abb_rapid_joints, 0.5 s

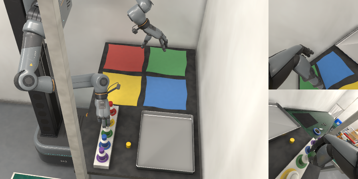R joints -13 56 -27 114 7 -89 118, 389 -437 131, 1 0 -100, 17 -99 0, 16, tips 17 31 123, 25 63 125, 6 64 125, -13 42 57. L joints 79 29 -68 80 -132 77 -111, 602 -75 345, 0 0 -100, -100 0 0, 96, tips 17 13 122, 29 -106 123, 6 -107 125, -18 -107 121. Torso joints 843. Base. Camera 587 -1446 1492, -4 68 -74, 100 9 2
T_ROB_R: MoveAbsJ [-13.4,55.6,-26.7,114.2,6.5,-89.2,118.1], vmax, fine, tool0;
T_ROB_R: g_MoveTo 15.7;
T_ROB_R: Set_thumb [16.6,31.1,123.2];
T_ROB_R: Set_index [24.9,62.6,124.9];
T_ROB_R: Set_middle [5.6,64.0,124.5];
T_ROB_R: Set_ring [-13.5,41.9,57.1];
T_ROB_L: MoveAbsJ [78.5,28.8,-67.6,80.5,-131.9,77.1,-111.0], vmax, fine, tool0;
T_ROB_L: g_MoveTo 96.0;
T_ROB_L: Set_thumb [16.8,12.6,122.0];
T_ROB_L: Set_index [29.1,-106.0,123.5];
T_ROB_L: Set_middle [5.6,-106.9,124.6];
T_ROB_L: Set_ring [-18.0,-107.0,121.0];
Set_torso [842.7];
Set_base [0.0,0.0,0.0];

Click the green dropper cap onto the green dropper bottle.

T_ROB_R: MoveAbsJ [-12.8,54.6,-27.8,112.1,5.6,-88.0,118.4], vmax, fine, tool0;
T_ROB_R: g_MoveTo 1.2;
T_ROB_R: Set_thumb [19.5,56.9,113.0];
T_ROB_R: Set_index [23.9,48.3,120.0];
T_ROB_R: Set_middle [5.6,50.4,118.9];
T_ROB_R: Set_ring [-13.2,41.2,57.6];
